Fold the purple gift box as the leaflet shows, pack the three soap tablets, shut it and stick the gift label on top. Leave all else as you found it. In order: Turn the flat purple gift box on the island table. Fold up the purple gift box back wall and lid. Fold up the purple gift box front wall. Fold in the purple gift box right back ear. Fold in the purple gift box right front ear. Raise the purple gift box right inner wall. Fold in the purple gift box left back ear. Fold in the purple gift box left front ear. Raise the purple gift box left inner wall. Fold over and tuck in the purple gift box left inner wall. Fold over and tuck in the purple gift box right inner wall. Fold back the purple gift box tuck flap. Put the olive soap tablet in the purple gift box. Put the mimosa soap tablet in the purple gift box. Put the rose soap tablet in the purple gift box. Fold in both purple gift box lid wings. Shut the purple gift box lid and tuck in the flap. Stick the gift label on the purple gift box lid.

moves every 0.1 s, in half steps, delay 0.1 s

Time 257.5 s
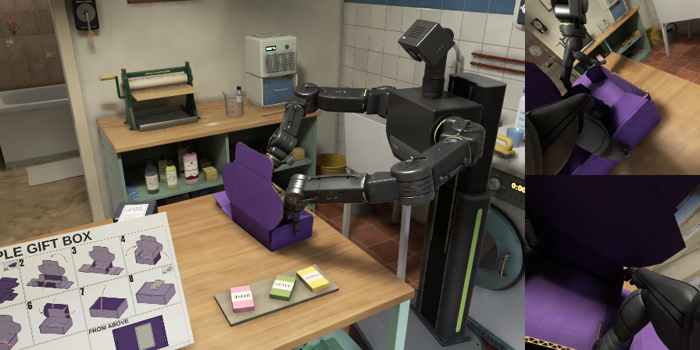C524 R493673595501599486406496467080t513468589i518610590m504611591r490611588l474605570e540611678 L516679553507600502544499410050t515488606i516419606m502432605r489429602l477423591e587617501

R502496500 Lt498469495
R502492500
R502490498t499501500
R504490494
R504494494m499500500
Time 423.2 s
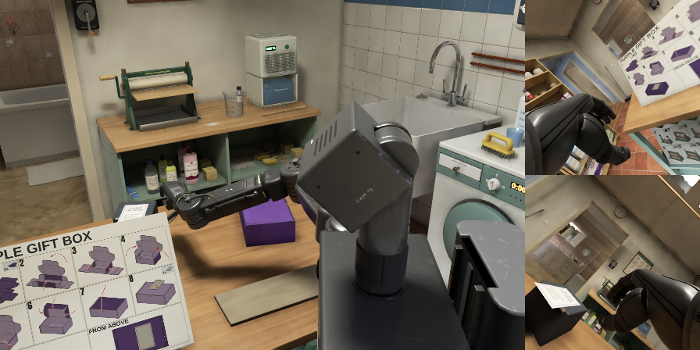C524 R421652551463567564466426558026t513520605i517559605m504559605r490559602l477561592e515615501 L412642349465591524575542449048t513491604i517430605m503430605r489429602l477428592e473608257

B539519494
B533516495
B526513496
B519510496
B512506498
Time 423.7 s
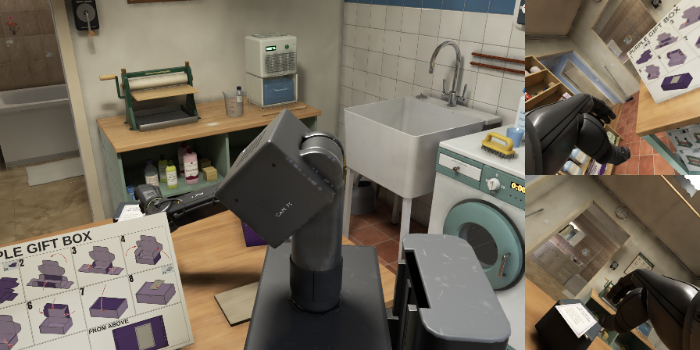C524 R406652548464567565467426559026t513520605i517559605m504559605r490559602l477561592e502615496 L394642346466591524574542448048t513491604i517430605m503430605r489429603l477428592e456608253

B506503499
hold
hold
hold
hold
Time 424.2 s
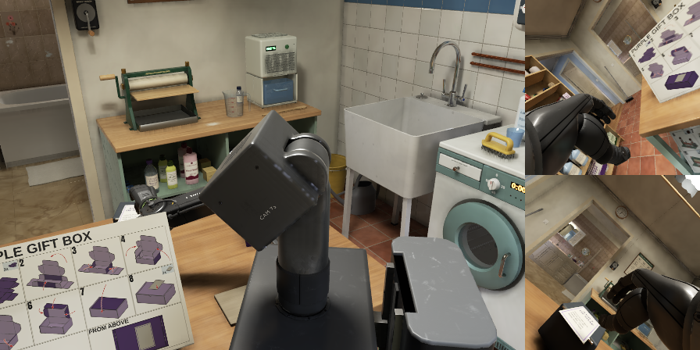C524 R404651547464567565468426559026t513520605i517559605m504559605r490559602l477561592e499615495 L391641346466591524574542447048t513491604i517430605m503430605r489429602l477428592e452608252

hold
R494528502512500506500
R490556506524498513500
R484582509535498519500
R478590511539496521500
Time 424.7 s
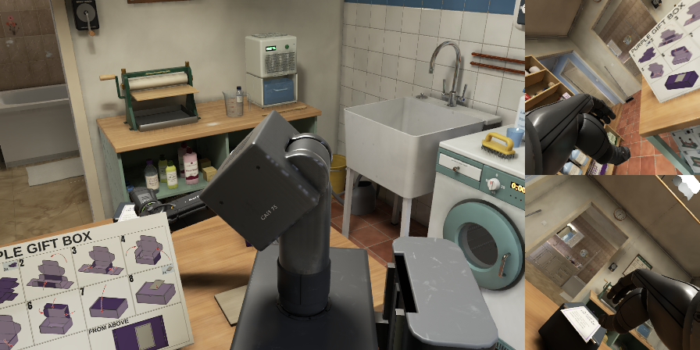C524 R403655548463563568470422555026t513520605i517559605m504559605r490559602l477561592e496616495 L391641345466591524574542447048t513491604i517430605m503430605r489429602l477428592e452608252

R473582517535496519500
R473568525527496515500
R475544527518498511500
R481524527
R483508525
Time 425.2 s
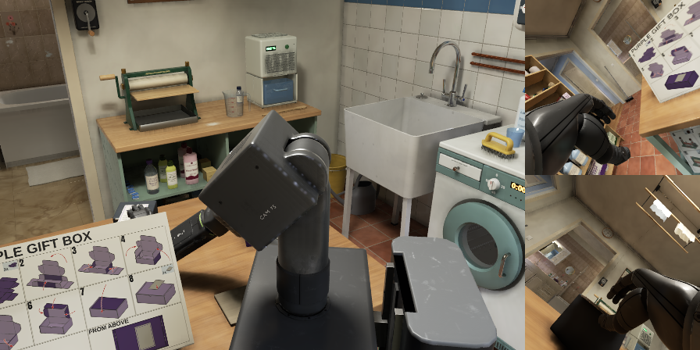C524 R398669553455542578479409537026t513520605i517559605m504559605r490559602l477561592e481629488 L391641346466591524574542447048t513491604i517430605m503430605r489429602l477428592e452608252

R487502526
R491500518
hold
hold
R502496500
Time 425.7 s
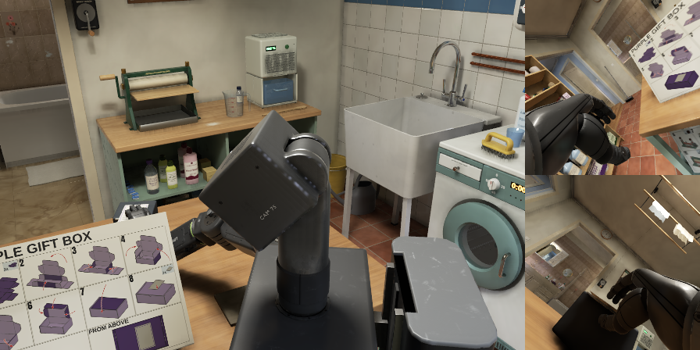C524 R395671557454541579480409535026t513520605i517559605m504559605r490559602l477561592e475634483 L391641346466591524574542447048t513491604i517430605m503430605r489429602l477428592e452608252

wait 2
Rt500505500i500495500m500495500r500495500l500495500
R502496498
Rt500505500i500494500m500495500r500495500l500495500
Rt500504500i500494500m500495500r500495500l500494500
Rt500504500i500494500m500495500r500495500l500494500
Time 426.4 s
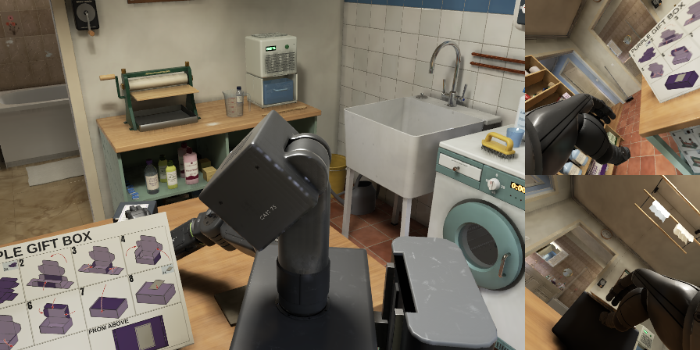C524 R395671557454541579480409535015t513525605i517553606m504554605r490554602l477555592e475634483 L391641346466591524574542447048t513491604i517430605m503430605r489429602l477428592e452608252

Rt500504500i500494500m500495500r500495500l500494500
Rt500505500i500494500m500495500r500495500l500494500
Rt500505500i500494500m500495500r500495500l500494500
Rt500505500i500499499m500495500r500495500
Rt500505500m500500499r500495500
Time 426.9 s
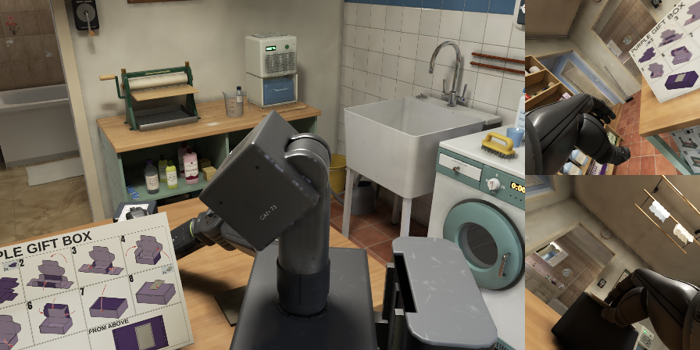C524 R395671557454541579480409535003t513531605i518546606m504547606r490547602l476547592e475634483 L391641345466591524574542447048t513491604i517430605m503430605r489429603l477428592e452608252

Rt500502499i500495499m500499499r500494500l500496499
R502498498t500506498i500492499m500497499r500499499l500495499
Rt501510496i499490497m500495498r500497498
R502498500t501512495r501496498
Rr501498499
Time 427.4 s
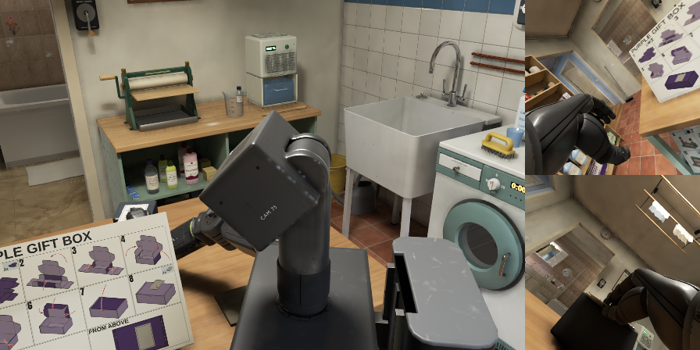C524 R395670557454540579480409535000t513534604i518544606m504545605r489544602l476540591e475634484 L391641345466591524574542447048t513491604i517430605m503430605r489429603l477428592e452608252

Ri500491497m500497499
Rt501510496r500498499
R502500498
hold
hold
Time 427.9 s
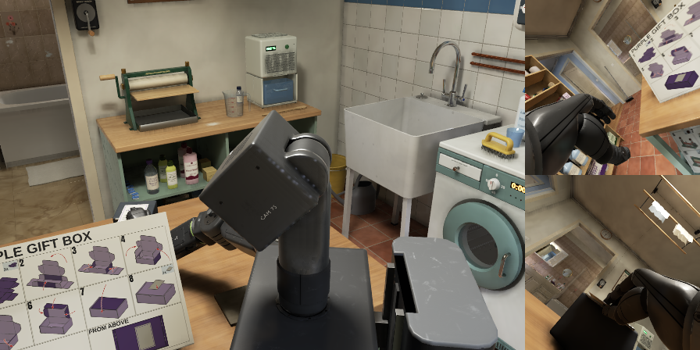C524 R395670557454540579480409535000t513534604i518544606m503545605r489543602l476540591e475634484 L391641345466591524574542447048t513491604i517430605m503430605r489429602l477428592e452608252

R502496498
R502490498
R502478496
R504464494e513468517
R506444490
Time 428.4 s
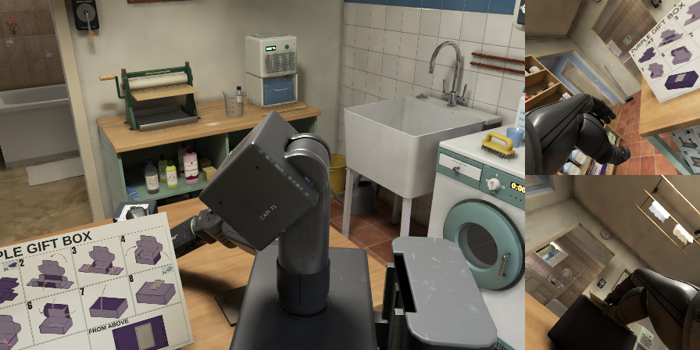C524 R395669557454541579480409535000t513534604i518544606m503544605r489542602l476540591e476633484 L391641346466591524574542447048t513491604i517430605m503430605r489429603l477428592e452608252

R509422486m500499500
R511402484
R511390484
R511384484
R511384484e553448522
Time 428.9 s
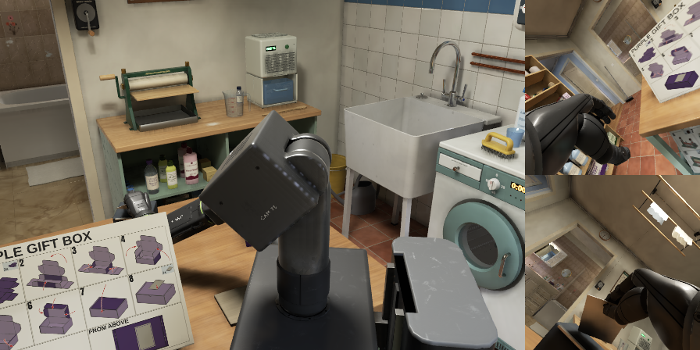C524 R396653555455541579480409536000t513535604i518543606m503545606r490542601l476540591e483623490 L391641345466591524574542447048t513491604i517430605m503430605r489429603l477428592e452609252

R511400486m500497498
R508430490
R506460494
R502482496
hold
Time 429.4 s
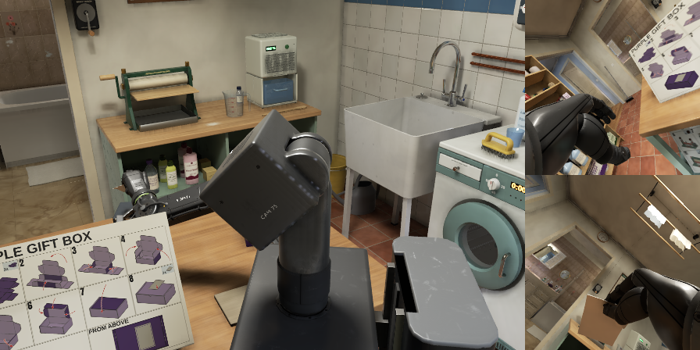C524 R397638553454541579480409536000t513535604i518543606m503545605r490542601l476540591e491615493 L391641345466591524574542447048t513491604i517430605m503430605r489429603l477428592e452608252

hold
hold
B498499500
B494497501
B487493502
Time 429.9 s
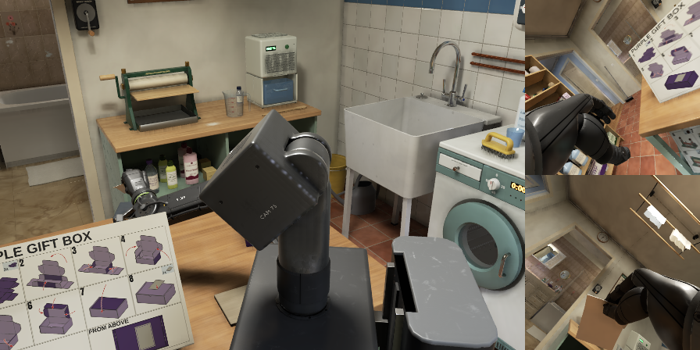C524 R397637553454541579480409535000t513535604i518543606m503545605r490542601l476540591e492615494 L391642346466591524574542447048t513491604i517430605m503430605r489429602l477428592e452608252

B479489503
B471485503
B464482504
B457479505
B452476506
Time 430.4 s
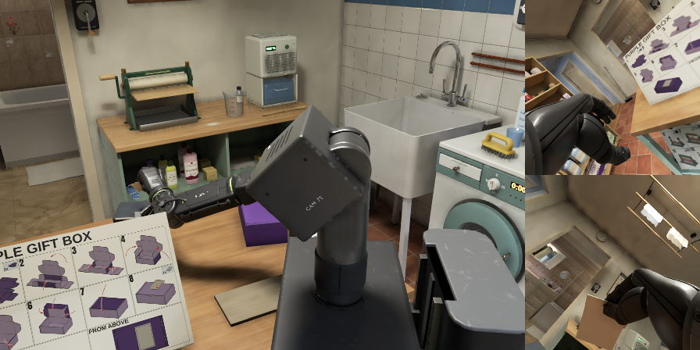C524 R410637556453541579479409535000t513535604i518543606m503545605r490542601l476540591e504615498 L406641349465591524575542448048t513491604i517430605m503430605r489429603l477428592e466608256

B447473507
B443471508
Ri498492497 B438469508
B435468508
B434467508
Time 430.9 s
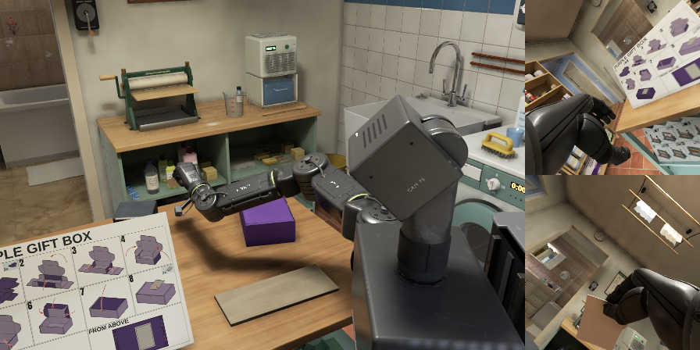C524 R439637564451541577478409535000t512535604i517543606m503545605r490542601l476540591e536615509 L441641357465591523576542451048t513491604i517430605m503430605r489429602l477428592e505608266

B433466508
B432465508
B433466509
B435467509
B437468508
